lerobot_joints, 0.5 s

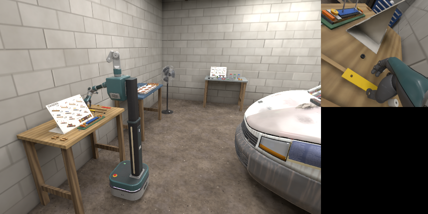R joints 77 36 -98 49 132 -67 -91, 625 -194 54, -1 1 -100, 1 100 1, 41, tips 15 19 124, 24 75 125, 6 74 125, -10 40 66, -21 39 60. Torso joints 784. Base. Camera -854 1472 768, 29 -90 -33, -95 -30 0
{"j1.pos": 76.5, "j2.pos": 35.9, "j3.pos": -98.1, "j4.pos": 49.0, "j5.pos": 132.3, "j6.pos": -66.7, "j7.pos": -91.3, "grip.pos": 43, "thumb_x.pos": 14.9, "thumb_y.pos": 18.7, "thumb_z.pos": 124.2, "index_x.pos": 23.6, "index_y.pos": 74.7, "index_z.pos": 125.1, "middle_x.pos": 6.2, "middle_y.pos": 74.4, "middle_z.pos": 124.9, "ring_x.pos": -9.8, "ring_y.pos": 40.1, "ring_z.pos": 66.1, "little_x.pos": -21.2, "little_y.pos": 38.8, "little_z.pos": 59.8, "t1.pos": 784.3, "forward.pos": 0.0, "left.pos": 0.0, "turn_left.pos": 0.0}

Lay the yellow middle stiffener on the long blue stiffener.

{"j1.pos": 74.3, "j2.pos": 33.8, "j3.pos": -99.8, "j4.pos": 44.5, "j5.pos": 135.0, "j6.pos": -66.2, "j7.pos": -95.7, "grip.pos": 42, "thumb_x.pos": 15.0, "thumb_y.pos": 18.7, "thumb_z.pos": 124.2, "index_x.pos": 23.6, "index_y.pos": 74.0, "index_z.pos": 125.4, "middle_x.pos": 6.1, "middle_y.pos": 74.5, "middle_z.pos": 124.9, "ring_x.pos": -9.8, "ring_y.pos": 40.1, "ring_z.pos": 66.7, "little_x.pos": -20.6, "little_y.pos": 38.8, "little_z.pos": 59.8, "t1.pos": 782.5, "forward.pos": -0.1, "left.pos": -0.2, "turn_left.pos": 0.0}
